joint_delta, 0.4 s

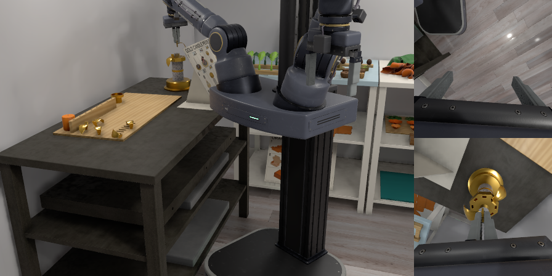R joints 87 45 -58 43 48 76 -9, -128 -808 254, -15 -17 -98, 91 -40 -7, 4. L joints 25 -3 -5 102 -18 71 -31, 310 438 329, 0 0 -100, 9 100 0, 110. Torso joints 584. Base. Camera 1130 1044 581, -57 -74 -35, -79 62 -3

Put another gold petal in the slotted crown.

R604563547414552499536496 L500500500500499499501500 B500500500
